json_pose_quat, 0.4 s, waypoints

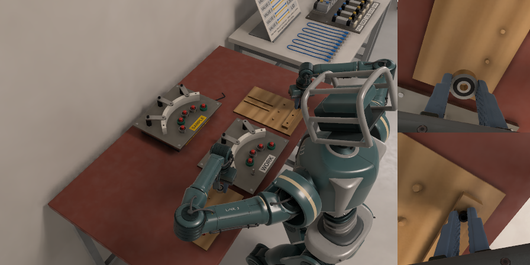R 400 -383 29, 0 0 -100, -58 -82 0, 12. L 326 234 65, 0 1 -100, 93 37 0, 33. Base. Camera -215 813 1239, 51 -45 -74, -69 -72 -3
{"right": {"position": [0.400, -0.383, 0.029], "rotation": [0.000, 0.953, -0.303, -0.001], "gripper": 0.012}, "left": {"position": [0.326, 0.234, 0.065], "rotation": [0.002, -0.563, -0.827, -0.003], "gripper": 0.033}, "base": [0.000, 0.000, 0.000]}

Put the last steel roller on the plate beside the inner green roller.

{"right": {"rotation": [-0.001, 0.953, -0.303, 0.000], "gripper": 0.000}, "left": {"position": [0.309, 0.097, 0.071], "rotation": [0.001, -0.564, -0.826, 0.000], "gripper": 0.000}}
